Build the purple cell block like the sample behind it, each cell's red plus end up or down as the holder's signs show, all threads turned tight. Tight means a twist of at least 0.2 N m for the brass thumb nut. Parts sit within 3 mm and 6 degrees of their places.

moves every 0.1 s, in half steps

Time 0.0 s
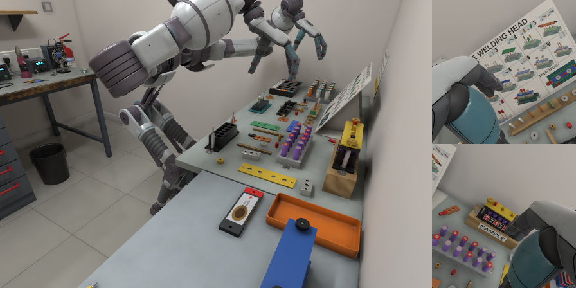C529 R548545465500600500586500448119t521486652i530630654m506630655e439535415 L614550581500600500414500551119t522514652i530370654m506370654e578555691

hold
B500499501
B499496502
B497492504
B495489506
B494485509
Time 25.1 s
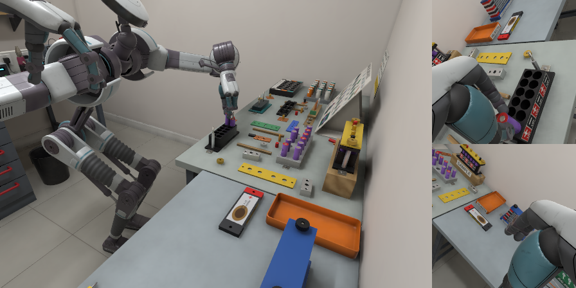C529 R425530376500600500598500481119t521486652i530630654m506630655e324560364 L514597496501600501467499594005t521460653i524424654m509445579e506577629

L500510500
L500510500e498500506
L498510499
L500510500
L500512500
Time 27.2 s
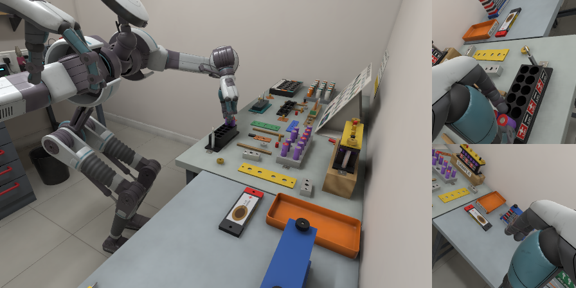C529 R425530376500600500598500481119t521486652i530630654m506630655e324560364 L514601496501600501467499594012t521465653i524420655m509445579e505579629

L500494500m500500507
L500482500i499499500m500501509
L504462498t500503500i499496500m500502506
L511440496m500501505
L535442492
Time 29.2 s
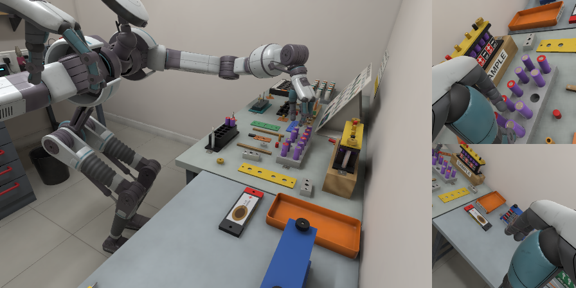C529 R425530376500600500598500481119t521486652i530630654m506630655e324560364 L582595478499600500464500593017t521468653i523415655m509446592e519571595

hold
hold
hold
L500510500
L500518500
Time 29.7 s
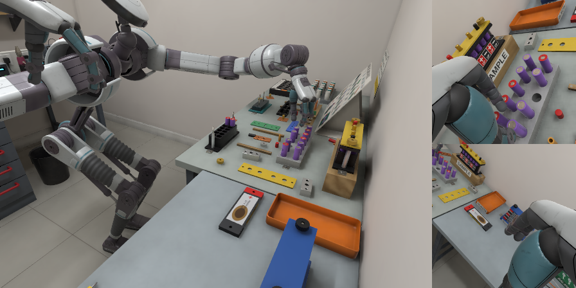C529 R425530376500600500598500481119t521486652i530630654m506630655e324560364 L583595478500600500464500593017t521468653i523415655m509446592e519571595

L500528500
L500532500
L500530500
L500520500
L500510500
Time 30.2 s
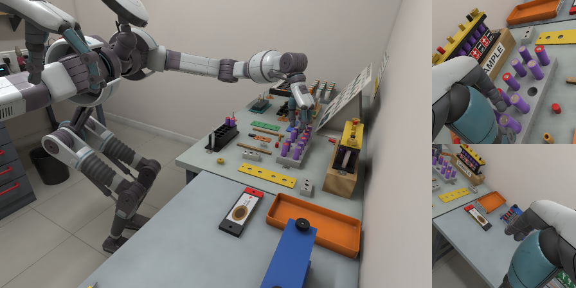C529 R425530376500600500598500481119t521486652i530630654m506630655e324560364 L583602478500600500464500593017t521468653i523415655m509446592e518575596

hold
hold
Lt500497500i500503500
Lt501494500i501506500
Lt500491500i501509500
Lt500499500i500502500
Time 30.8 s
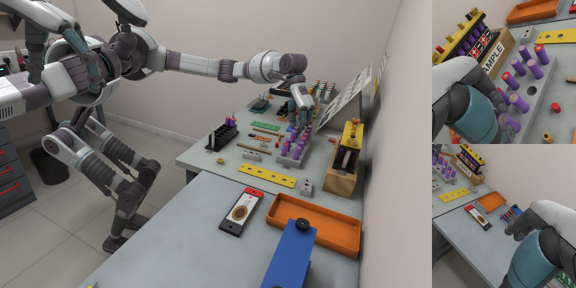C529 R425530376500600500598500481119t521486652i530630654m506630655e324560364 L583603478500600500464500593007t521461653i523422655m509446592e518576596

Lt501495499i501506499m500500499
Lt501490497i501510497m500501496
L500494500
L500482500i501508498m500500496
L500462500m500500496
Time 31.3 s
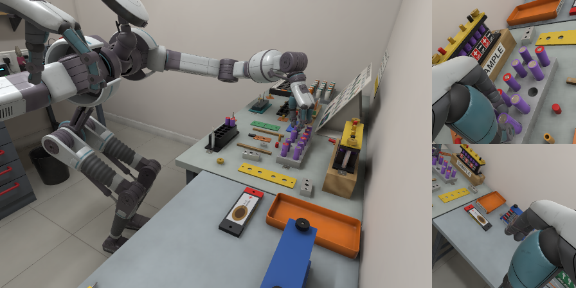C529 R425530376500600500598500481119t521486652i530630654m506630655e324560364 L583600478500600500464500593005t521460652i524424654m509446587e518575596

L498446499i501509498m500500496
L487430500t501490498i502510497m500500496e507460501
L469420503t501489497i502511496m500500496
L455428507503492500500t502488497i502512496m500500496
L447454508504480501500t502487497m500499497
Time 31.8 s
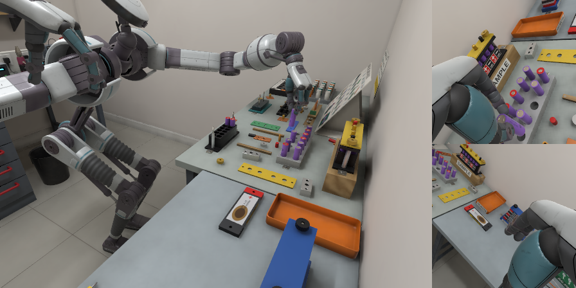C529 R425530376500600500598500481119t521486652i530630654m506630655e324560364 L576582479500600501460499592004t521459653i524425654m509446581e520566597

L432478506505472504500m500499498
L413492508505468504500m500498498e493486533
L400496511506466502500e493486533
L395496511506466502500e494488526
L393498510505468504500e497486513
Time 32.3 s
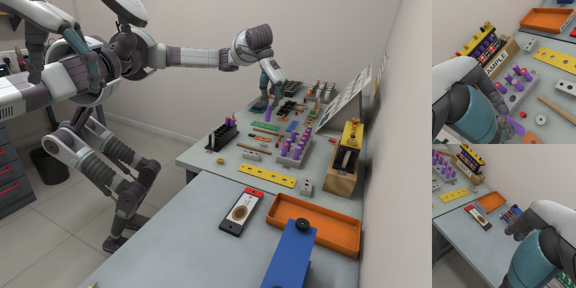C529 R425530376500600500598500481119t521486652i530630654m506630655e324560364 L551580482497600505434495575004t521459653i524424654m509444579e518563605

L394498508506468505500e500484503
L395500511506468505500e502482494
L395498511507468504500e506480487
L406500510507470504500e508482478
L424502507505474504500e508488475
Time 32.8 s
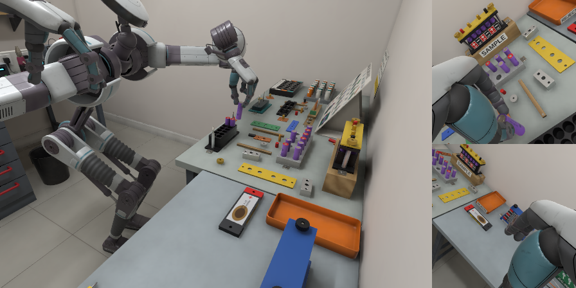C529 R425530376500600500598500481119t521486652i530630654m506630655e324560364 L524580485493599508416490553004t521459653i524424654m509444579e518558604

L446516505505482504500e505500481
L472536505e501514493
L493544505e496522507
L502540504
L502524501
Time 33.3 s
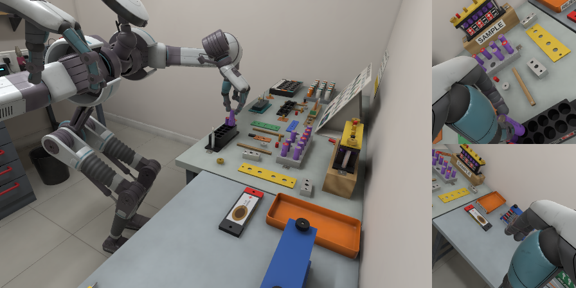C529 R425530376500600500598500481119t521486652i530630654m506630655e324560364 L518589486492599509413488548004t521459653i524424654m509444579e518562604

L500510500t502492498i501508498
Lt501496499i500504499
hold
Lm500500501
L500502500
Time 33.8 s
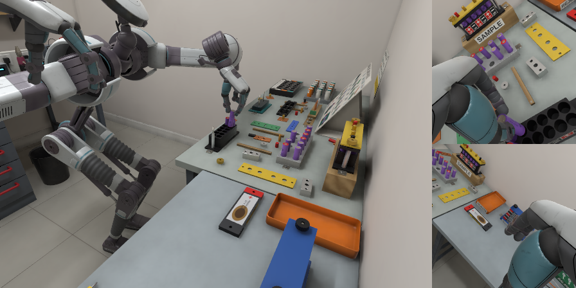C529 R425530376500600500598500481119t521486652i530630654m506630655e324560364 L518589486492599509413488548005t522459653i524424655m509444579e518563604

L498506499503500500500
L497510497504500498500
L497510497504500498500
L500508500
L503504500
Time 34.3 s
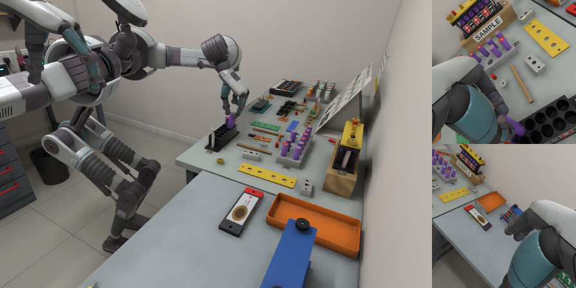C529 R425530376500600500598500481119t521486652i530630654m506630655e324560364 L518592486492599512413488548005t522459653i524424655m509444579e519563603

L501504498
L503502497t501494498i501506498
L501502498498500499500t501493498i501507498
L497502503497500495500t500492498i501509498
L495504506494500492500t501490497i502510497m500500499
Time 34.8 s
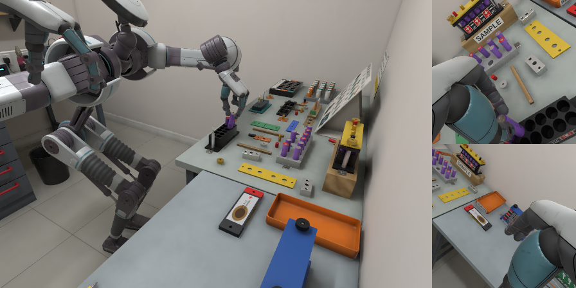C529 R425530376500600500598500481119t521486652i530630654m506630655e324560364 L518592486495599510413491548005t522459653i524424655m509444579e518564603

L494506508491500492500t501489497i502511497
L494506508492500494500t501488496i502512496
L493508505494500495500
L495510503495500496500t501488496
L496510502497500497500
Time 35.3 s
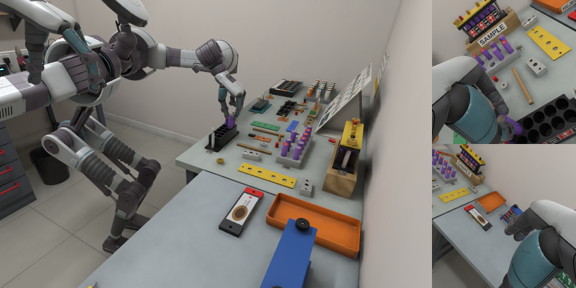C529 R425530376500600500598500481119t521486652i530630654m506630655e324560364 L517595487500600504412498548004t522459652i524425654m509444579e517567608

L499510502498500499500
L500510500
L500512500
L500512500
L500512500
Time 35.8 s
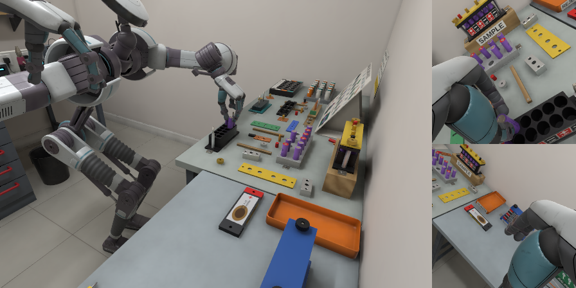C529 R425530376500600500598500481119t521486652i530630654m506630655e324560364 L517597487500600503412499548004t522459652i524425654m509444579e516569609

L500512500e500500503
L500512500
L500512500
L501512498
L501512498
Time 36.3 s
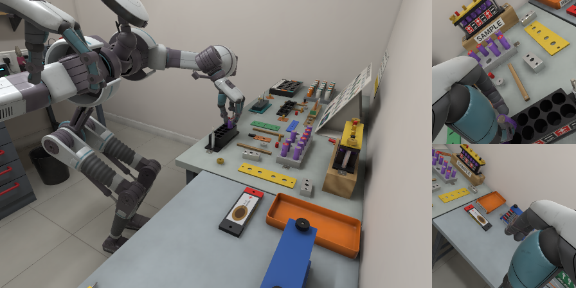C529 R425530376500600500598500481119t521486652i530630654m506630655e324560364 L517600487500600503412499548004t522459652i524425654m509444579e516570609

L500508500
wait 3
Lt501493499i501506499
Lt500501500i500501500
Li500499500
hold
Lt500500499i500499500
Lt500501500i500499500
Lt500502500i499497500
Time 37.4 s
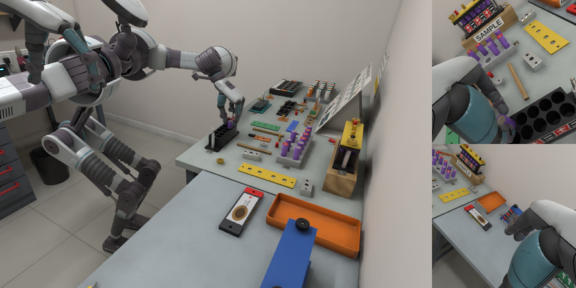C529 R425530376500600500598500481119t521486652i530630654m506630655e324560364 L516601487500600503412499548008t522462652i524423654m509444579e516571609

Lt500502500
Lt500501500i500499500
hold
L500494500t500501500i500499500m500501506
L500484500t500502500i499498500m500502509
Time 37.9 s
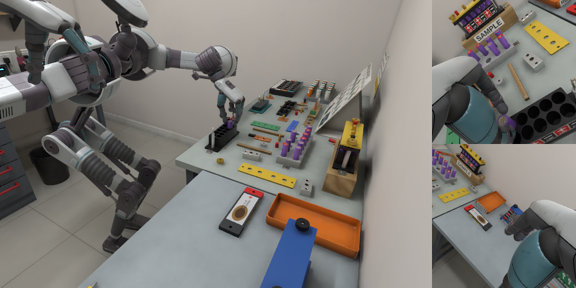C529 R425530376500600500598500481119t521486652i530630654m506630655e324560364 L517600487500600503412499548011t521464652i524421654m509445582e516570609

L504464498t500504500i499495500m500502509
L508442496t500504501m500502505
L522440492500506500500m499501504e505464497
L543462486498516499500m499500503e501476506
L567486482498524499500e497494513
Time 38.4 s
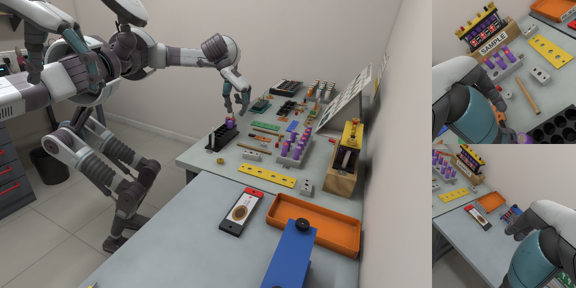C529 R425530376500600500598500481119t521486652i530630654m506630655e324560364 L523589485501600503416499555016t521468653i523416654m508447591e517564608

L586502478499528502500m500499502e497508510
L597508474499532502500m500499502e497512503
L598512472497532500500e499514494
L600512471497532500500m500499501e502514488
L600512471497532500500e505512478
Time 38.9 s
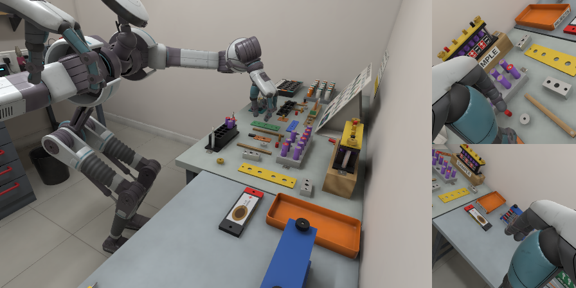C529 R425530376500600500598500481119t521486652i530630654m506630655e324560364 L549591477500600502436498577017t521468653i523416654m508446593e517566607

L601514472497532500500e507512470
L600514474497532500500e509512461
L594512474496530499500e510508456
L584512477497526497500
L568508481498522499500
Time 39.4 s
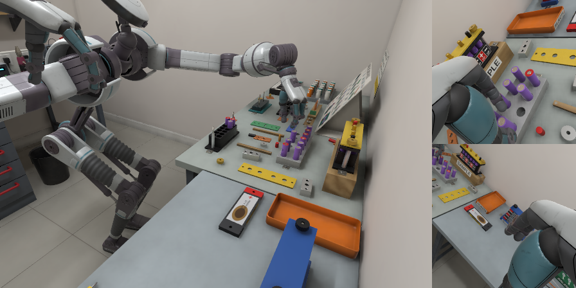C529 R425530376500600500598500481119t521486652i530630654m506630655e324560364 L573594471500600501459499591017t521468653i523416654m508446593e520567596

L546506486498514499500
L524504494498508499500
L507502498
hold
L500500500
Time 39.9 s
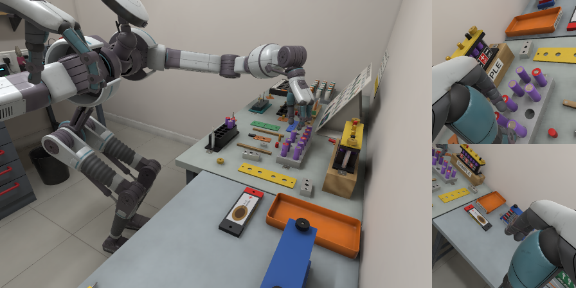C529 R425530376500600500598500481119t521486652i530630654m506630655e324560364 L578595469500600500464500593017t521468653i523416654m508446593e520568591

hold
hold
L500508500
L500518500
L499528502
L499532502
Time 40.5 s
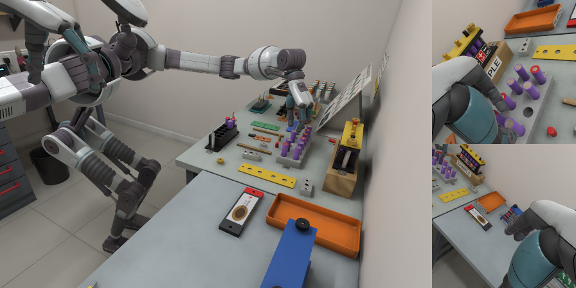C529 R425530376500600500598500481119t521486652i530630654m506630655e324560364 L578598469500600500464500593017t521468653i523416654m508446593e520570591

L500530500
L502522501
hold
L500502500
Lt500497500
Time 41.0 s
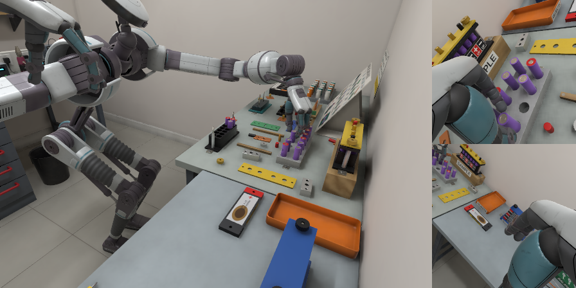C529 R425530376500600500598500481119t521486652i530630654m506630655e324560364 L578603469500600500464500593017t521468653i523416654m508446593e520573592

Lt500494500i500503501
Li501507501
Lt500495500i501510500
Lt500495500i501506500
Lt500495500i500504500
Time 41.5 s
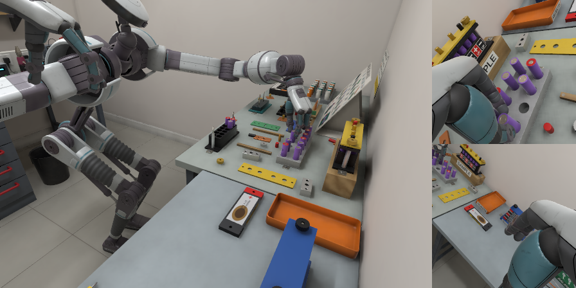C529 R425530376500600500598500481119t521486652i530630654m506630655e324560364 L578603469500600500464500593007t521462654i524423655m508446593e520573592

Lt501495498i501506498m500500499
Lt501491497i502511496m500500496
L500500500t501489497i502513496
L500488500t501488496m500500496e502488501
L500474500t502487496i502513496m500500496e503480500
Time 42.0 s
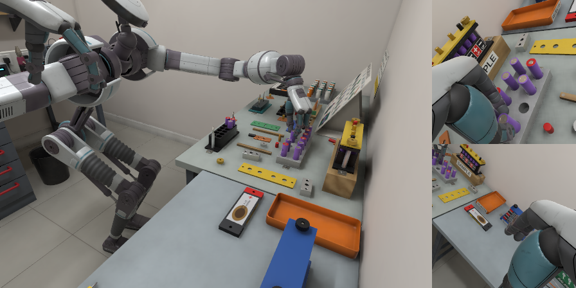C529 R425530376500600500598500481119t521486652i530630654m506630655e324560364 L578602469500600500464500593005t521461653i524425655m508446589e520572592

L500456500m500500496e504474498
L496442502t501487496m500500496
L482426506m500500496
L463418511m500500496
L436438517503500500500
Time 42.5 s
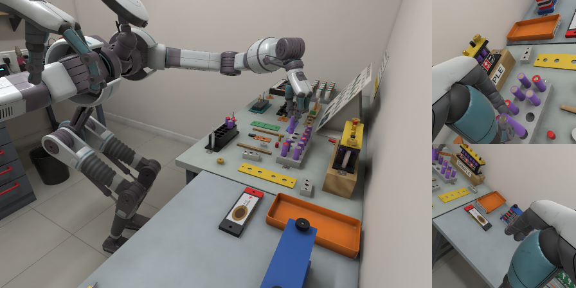C529 R425530376500600500598500481119t521486652i530630654m506630655e324560364 L574585470500600500464500593005t521460653i524425655m509445582e521564593

L414464522507502501500m500499497e494476539
L400484526e491484545
L399494528506502502500e490492546
L398502529507502504500
L397500527506502502500
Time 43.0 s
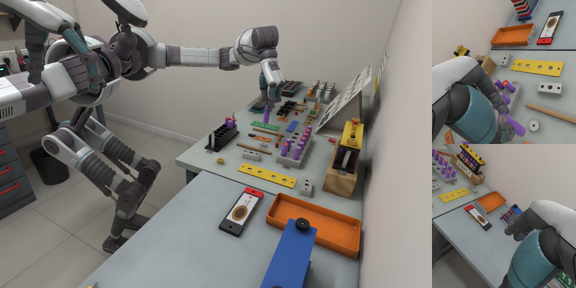C529 R425530376500600500598500481119t521486652i530630654m506630655e324560364 L549580478500600505465495594006t521460653i524425655m509444580e518561605

L397498527506502502500
L397498527506502502500e491490529
L397498527506502502500e491486529
L399500528506502502500
L410504524507502504500
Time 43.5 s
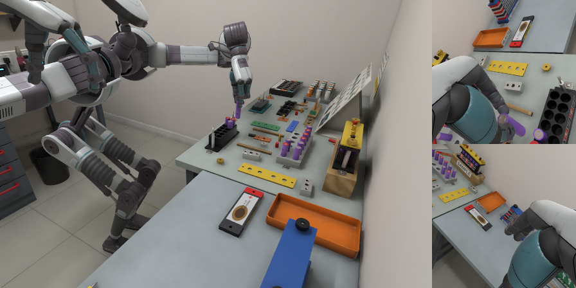C529 R425530376500600500598500481119t521486652i530630654m506630655e324560364 L521579485501600510467491594006t521460653i524425655m509444580e516559613

L428510518
L459528512
L485546508
L500544503
L503532500t503487497m500500499e496510505
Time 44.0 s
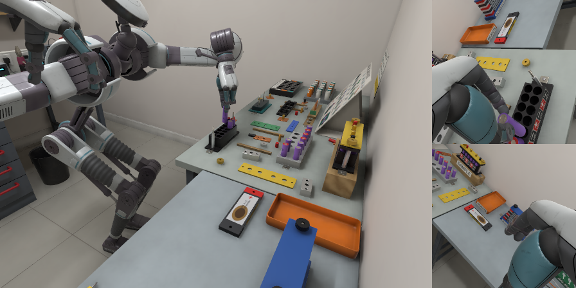C529 R425530376500600500598500481119t521486652i530630654m506630655e324560364 L511587489499599512467489594006t521460653i524425655m509444579e514563616

L501516498
R498500499
hold
hold
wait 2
L499502502
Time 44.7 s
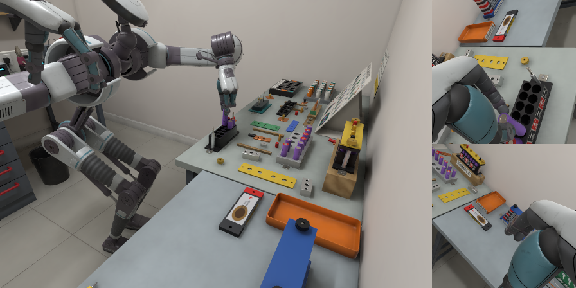C529 R425530376500600500598500481119t521486652i530630654m506630655e324560364 L511589488499599512467489594006t522460653i524425655m509444579e514563616

L499506502500500497500
L502508501
L502508501500500497500
L501506498
L500504497
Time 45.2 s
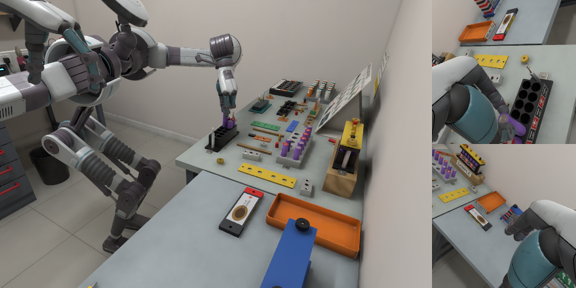C529 R425530376500600500598500481119t521486652i530630654m506630655e324560364 L512591489501599512467490594006t522460653i524425655m509444579e514564617

L500502497
L500502500497500500500
L500502503496500499500
L501504506493500499500
L499504507490500500500
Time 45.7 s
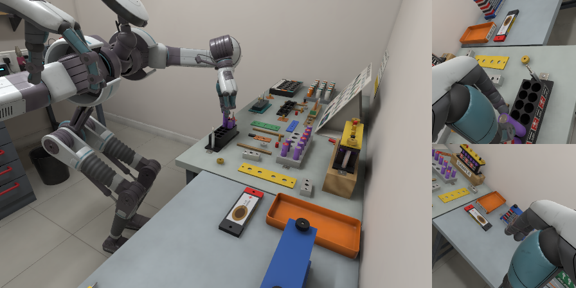C529 R425530376500600500598500481119t521486652i530630654m506630655e324560364 L512592489502600509467492594006t522460653i524425655m509444579e513566619

L498506509487500500500
L498506509490500500500
L499508507493500499500
L500508503494500501500
L500510503
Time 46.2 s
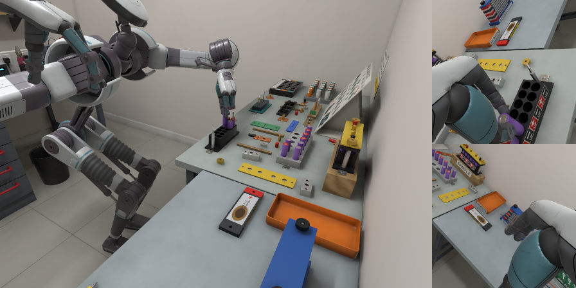C529 R425530376500600500598500481119t521486652i530630654m506630655e324560364 L511594490502600501467500594006t522460653i524425655m509444579e509570625

L500510503497500500500
L500510500
L500510500
L498512499t501487496
L498512499
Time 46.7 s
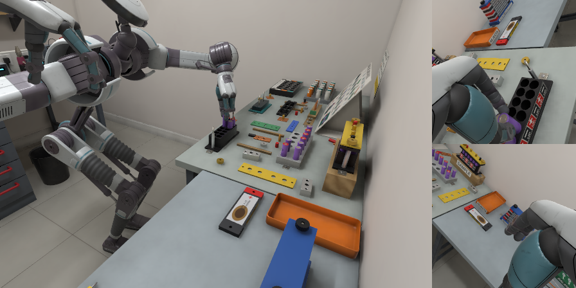C529 R425530376500600500598500481119t521486652i530630654m506630655e324560364 L511597491502600499467501594006t522460653i524425655m509444579e508572626

L500512500
L500510500
L500510500
L500510500
L500510500
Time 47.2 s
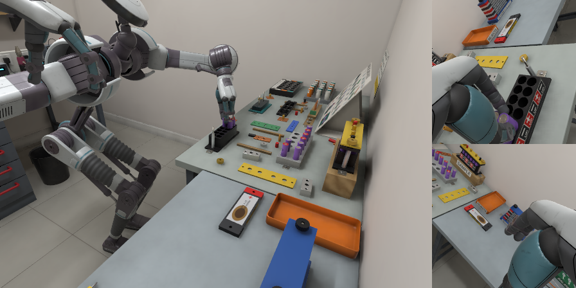C529 R425530376500600500598500481119t521486652i530630654m506630655e324560364 L511600491502600500467501594006t522460653i524425655m509444579e508574626

L500506500
hold
hold
hold
L500502500t501488497i502512496
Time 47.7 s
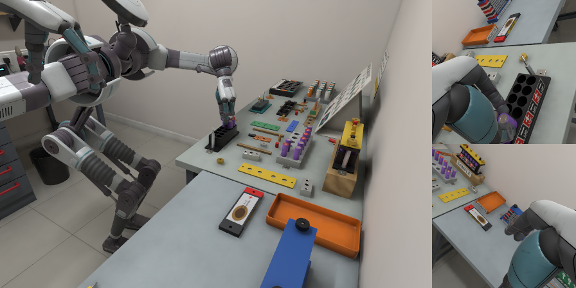C529 R425530376500600500598500481119t521486652i530630654m506630655e324560364 L511601491502600499467501594006t522460653i524425655m509444579e508575627

Lt500495499i500506499
Lt500501500i499500500
Li500499500
hold
Lt500501500i500499500
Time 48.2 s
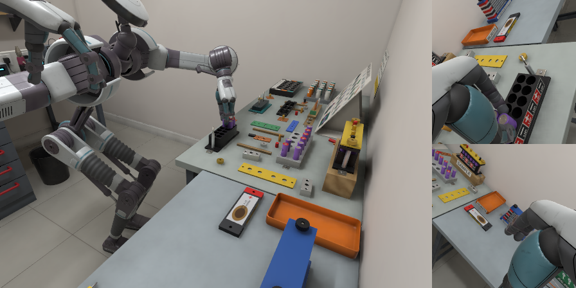C529 R425530376500600500598500481119t521486652i530630654m506630655e324560364 L511601491502600499467501594008t522462653i524423655m509444579e507575627

Lt500502500i500498500
Lt500504500i500496500
hold
hold
Lt500500499i499499500m500501505
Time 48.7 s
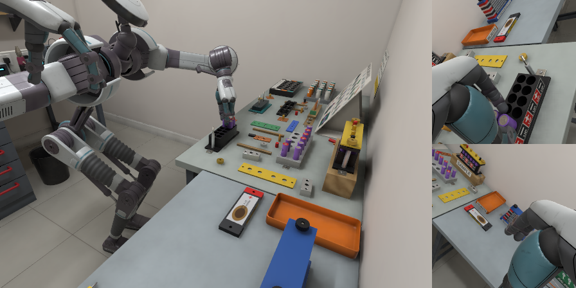C529 R425530376500600500598500481119t521486652i530630654m506630655e324560364 L511601491502600499467501594014t522466653i524419655m509444579e507575627

L500492500t500499500m500502509
L500480500m500502509
L504458495t500503501i500497500m500500507
L512436489m500498504e517460483
L533446470m500500503e524464465
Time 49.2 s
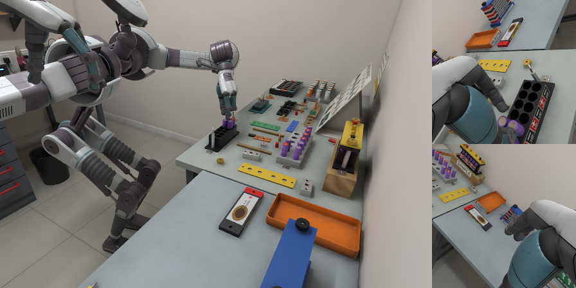C529 R425530376500600500598500481119t521486652i530630654m506630655e324560364 L512592490502600499467501594016t522468654i523416655m509446590e510570625

L557474446m500500503e529482443
L575498432502498501500
L580508429
L578510427
L577510429498498499500
